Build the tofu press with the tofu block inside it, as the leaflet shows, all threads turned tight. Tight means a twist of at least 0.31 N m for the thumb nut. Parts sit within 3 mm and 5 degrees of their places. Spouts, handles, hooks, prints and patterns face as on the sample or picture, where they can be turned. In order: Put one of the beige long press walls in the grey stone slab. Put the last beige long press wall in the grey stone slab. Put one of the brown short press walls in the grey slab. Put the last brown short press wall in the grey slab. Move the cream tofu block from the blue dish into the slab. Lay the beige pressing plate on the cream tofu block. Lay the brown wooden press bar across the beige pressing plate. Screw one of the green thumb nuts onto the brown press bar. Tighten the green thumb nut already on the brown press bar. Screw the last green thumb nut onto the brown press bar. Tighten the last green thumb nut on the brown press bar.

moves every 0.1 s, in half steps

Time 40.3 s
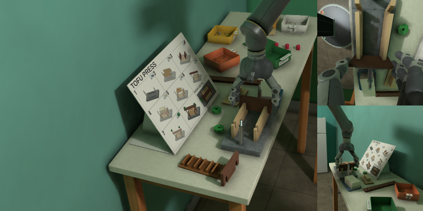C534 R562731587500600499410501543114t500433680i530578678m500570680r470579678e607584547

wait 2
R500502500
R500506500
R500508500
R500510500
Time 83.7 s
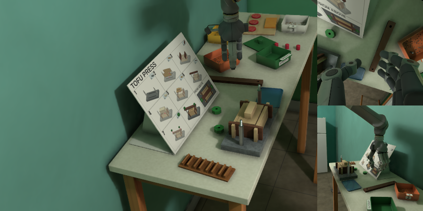C534 R549723650500600500512500599049t500463675i530535678m500535678r470535678e592611570

R497546566500536500500
R496560551500532500500
R497570534503526501500
R499566516503516501500
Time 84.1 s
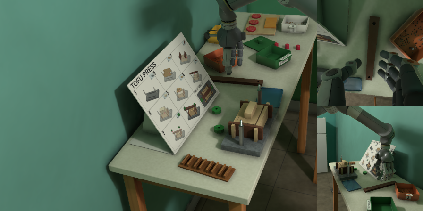C534 R548737660501600499534500594049t500463675i530535678m500535678r470535678e588626579

R501554504
R500536500
R501522497
R499510498
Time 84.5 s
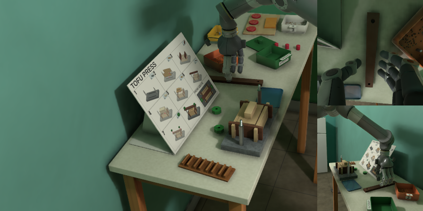C534 R548744660500600500535500594049t500463675i530535678m500535678r470535678e587631581

R500506500
hold
hold
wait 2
R500504500
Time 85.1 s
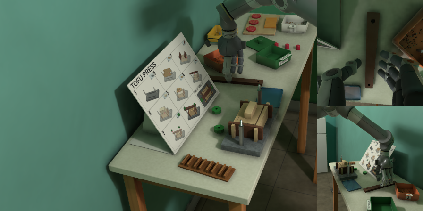C534 R548744660500600500535500594049t500463675i530535678m500535678r470535678e587632581

R500508500
R500510500
R500508500499500503500
R502508499
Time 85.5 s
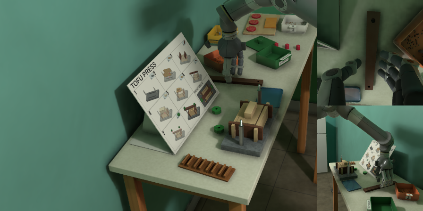C534 R548746660500600500535500594049t500463675i530535678m500535678r470535678e587633581

R502508499
R500510500
R498510501
R500508500
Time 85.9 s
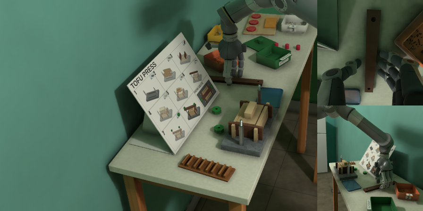C534 R548748660499600500535500594049t500463675i530535678m500535678r470535678e587634582

R500506500
R500504500
R500502500
hold
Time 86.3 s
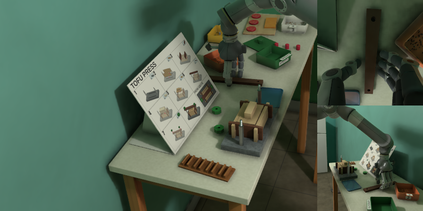C534 R548749661499600500535500594049t500463675i530535678m500535678r470535678e587634582

hold
Rt500503500i500495500m500496500r500496500
Rt500504500m500495500
Rt500504500i500495500m500495500r500496500
Rt500504500i500495500m500495500r500496500
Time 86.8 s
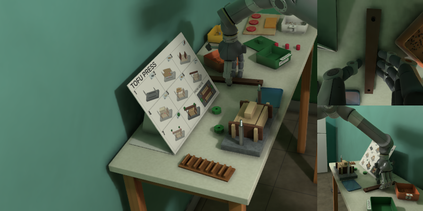C534 R548749660499600500535500594042t500466675i530531678m500531678r470531678e587634582

Rt500504500i500495500m500495500r500496500
Rt500504500i500495500m500495500r500496500
Rt500504500i500495500m500495500r500496500
Rt500504500i500495500m500495500r500496500
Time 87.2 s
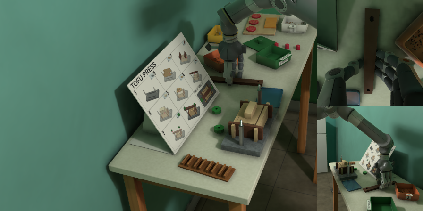C534 R548749661499600500535500594032t500470675i530525678m500525678r470527678e587634582

Rt500504501i500495500m500495500r500496501
Rt500499501i500498500m500499500r500496501
Rt500499500i500500499r500495500
Rt500505499i500497499m500497499r500498499
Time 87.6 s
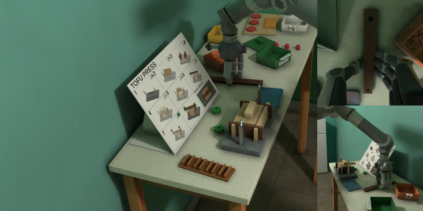C534 R548749661499600500535500594030t500470676i530523678m500523678r470523679e587634582

Rt500513496i500493498m500493498r500496498
Rt500520493i500490497m500490497r500493497
Rt500521493i500489497m500489497r500491497
hold
Rt500519493
Rm500489496r500490497
hold
R500498500
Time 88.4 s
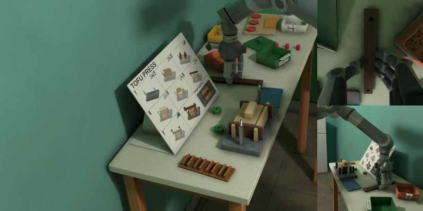C534 R548749660499600500535500594026t500473676i530522678m500522678r470523678e587634582

R500488500
R500472500
R500450500
R502432499500498500500
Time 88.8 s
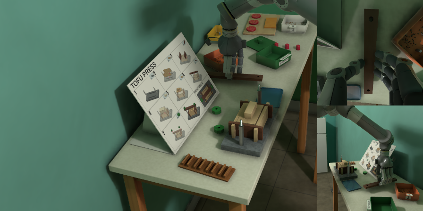C534 R548742661499600500535500594026t500473676i530522678m500522678r470522678e588631581

R504418495499490498500
R506410491499482498500
R512412479500474500500
R520418466500468500500
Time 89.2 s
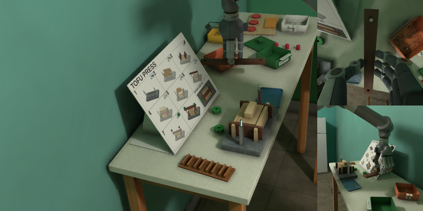C534 R550723657499600500519500598026t500473676i530522678m500522678r470522678e591618576

R529430453499464498500
R533440443499462498500
R538452435499464498500
R538460428499464498500
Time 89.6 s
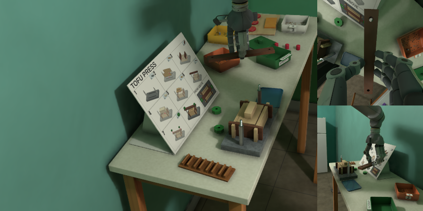C534 R558710644499600501492499600026t500473676i530522678m500522678r470522678e599601566

R537470423499464498500
R533478418499462498500
R530486416499462498500
R523490414497464499500
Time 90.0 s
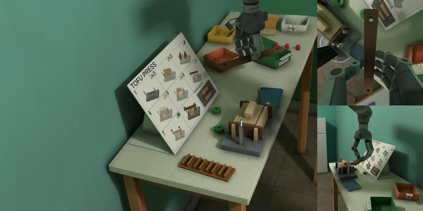C534 R565706626499600501464499593026t500473676i530522678m500522678r470522678e608588554

R515496412497464499500
R507498412499464498500
R499500411499464498500
R492502411499464498500
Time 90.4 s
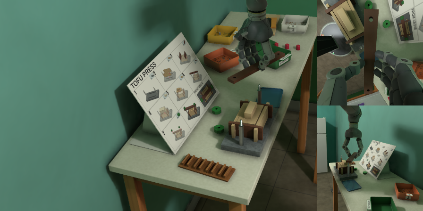C534 R566706609499600501442499582026t500473676i530522678m500522678r470522678e615580544

R485504411499464498500
R478504413499464498500
R472506415499464498500
R469508417498464501500
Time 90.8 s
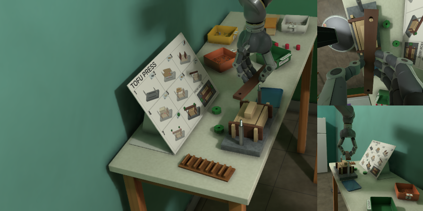C534 R560707587500600501420500560026t500473676i530522678m500522678r470522678e618576536

R470514421498466501500
R470518428500470500500
R475524447499480498500
R484526467497490499500i500488496r500491497
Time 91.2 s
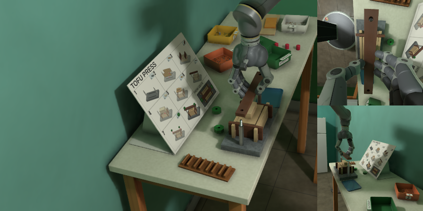C534 R555711574500600501410500544026t500473676i530522678m500522678r470522678e616576533

R494522485
R499516496
R500510500
R500506500
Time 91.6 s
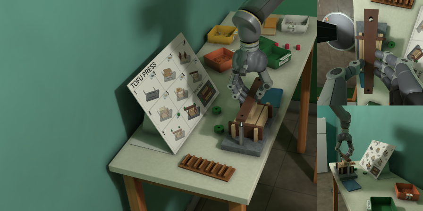C534 R554715572500600499410500543026t500473676i530521678m500522678r470522678e614577534

hold
hold
hold
R499500503501500502500
R499500503501502502500
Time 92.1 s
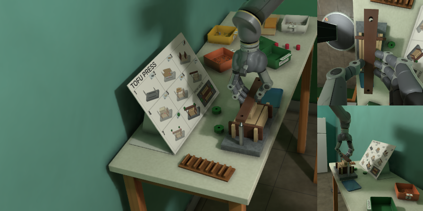C534 R554715572500600499410500543026t500473676i530521678m500522678r470522678e614577534

R498502501498504501500
R498504501
R500508500500500500500
R502508499
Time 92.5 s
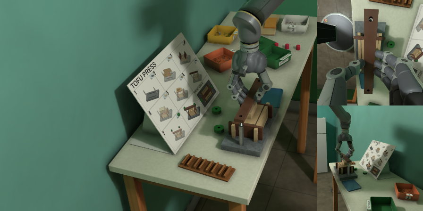C534 R554716573499600499410500544026t500473676i530521678m500522678r470522678e613578535

R502510499
R500510500
R498510501
R500510500
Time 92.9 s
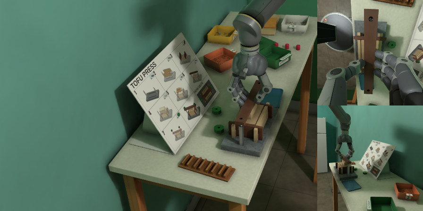C534 R554719573499600499410500544026t500473676i530521678m500522678r470522678e612578536

R500510500
R500510500
R500510500
R500510500
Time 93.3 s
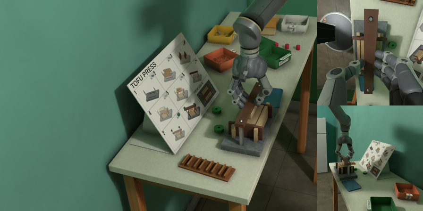C534 R554721573499600499410500544026t500473676i530521678m500522678r470522678e611579536

R501510502
R501510502
R500506500
R500500500
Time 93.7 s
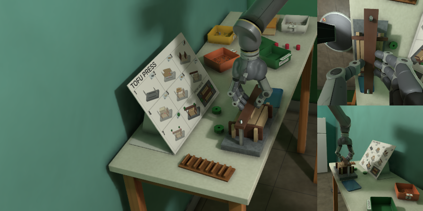C534 R554723573499600499410500544026t500473676i530521678m500522678r470523678e610580537

R500500500
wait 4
Rt500516494i500494498r500494498
Rt500513497i500496499m500494499r500498500
Rt500493505i500515504m500514505r500526506
Rt500463508i500566500m500535506r500562501
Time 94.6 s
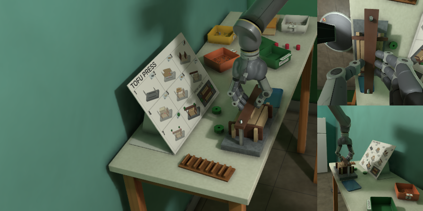C534 R554722573499600499410500544029t500473677i530524679m500524680r470528680e610580537

Rt500446504i500594482m500553502r500588484
Rt500444495i500571482m500549497r500573475
Rt500462492i500535484m500532494
Ri500515490m500519495r500518487
